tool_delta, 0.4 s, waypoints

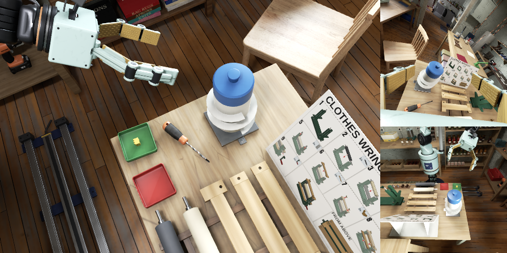R -105 607 448, 86 51 6, 30 -40 -87, 176. Camera 1034, -8 91 41, 100 8 0

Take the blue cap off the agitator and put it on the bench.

R508527537506448517500
